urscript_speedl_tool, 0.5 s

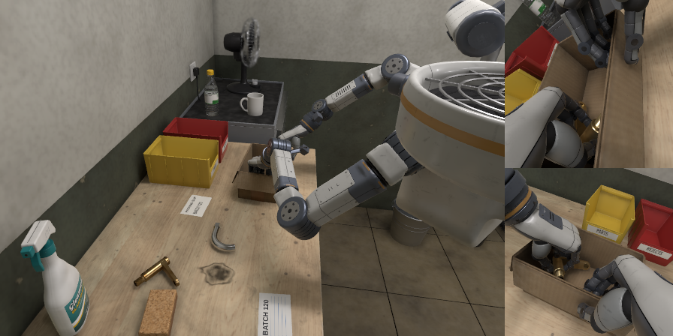R 132 593 1001, -9 92 -37, -99 -3 17, 7, tips 16 37 123, 21 59 125, 4 59 125, -13 58 122, -27 57 109. L 50 641 934, -7 100 0, 36 2 -93, 7, tips 15 -32 123, 16 -63 124, 6 -45 63, -10 -42 56, -22 -42 51. Camera 1587, 1 53 85, 100 -2 0

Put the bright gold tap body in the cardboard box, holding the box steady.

speedl(in_tool([0.000, 0.000, 0.000, 0.00, 0.00, 0.00]), a=5) # right
rq_move(255) # right
set_thumb([-0.002, 0.000, 0.000]) # right
set_index([0.000, 0.000, 0.000]) # right
set_middle([0.000, 0.000, 0.000]) # right
set_ring([0.000, 0.000, 0.000]) # right
set_little([0.000, 0.000, 0.000]) # right
speedl(in_tool([-0.001, 0.002, 0.003, 0.00, 0.00, 0.00]), a=5) # left
rq_move(255) # left
set_thumb([0.000, 0.000, 0.000]) # left
set_index([0.000, 0.000, 0.000]) # left
set_middle([0.000, 0.000, 0.000]) # left
set_ring([0.000, 0.000, 0.000]) # left
set_little([0.000, 0.000, 0.000]) # left
